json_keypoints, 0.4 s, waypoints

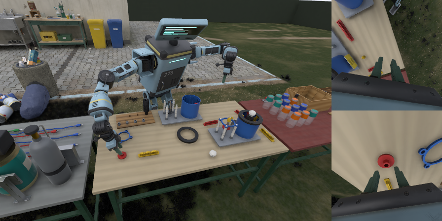R 387 -659 61, 16 30 -94, -89 45 -1, 42. L 408 313 271, 0 0 -100, -51 86 0, 23. Base. Camera 1024 -860 833, -61 53 -59, 63 78 4
{"right": {"points": [368.2, -694.3, 173.6, 414.8, -672.4, 60.9, 359.4, -644.7, 60.4]}, "left": {"points": [407.5, 313.1, 391.1, 397.1, 331.4, 271.1, 418.8, 294.5, 271.2]}, "base": [0.0, 0.0, 0.000]}

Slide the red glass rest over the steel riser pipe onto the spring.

{"right": {"points": [368.3, -693.8, 136.0, 414.6, -671.1, 23.3, 359.3, -643.1, 23.3]}, "left": {"points": [407.3, 313.2, 391.2, 396.8, 331.5, 271.1, 418.5, 294.6, 271.3]}}
